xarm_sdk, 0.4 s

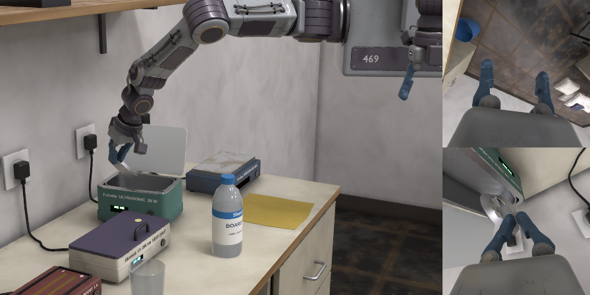R 24 -685 182, -26 -36 -90, 77 -64 4, 2. L 311 -24 414, 0 0 -100, 0 100 0, 72. Base. Camera 1510 -378 660, -96 -3 -29, -3 100 1
right.set_servo_cartesian([23.5, -684.5, 182.0, 177.7, 26.3, 49.3])
right.set_gripper_position(29)
left.set_servo_cartesian([310.7, -23.6, 414.1, 179.9, 0.0, 180.0])
left.set_gripper_position(850)
base.move(0.0, 0.0, 0.0)

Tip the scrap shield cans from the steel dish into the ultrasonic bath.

right.set_servo_cartesian([17.2, -668.1, 185.4, 157.7, 34.6, 39.0])
right.set_gripper_position(0)
left.set_servo_cartesian([310.6, -23.6, 414.2, 180.0, 0.0, 180.0])
base.move(-0.3, -0.1, 0.0)
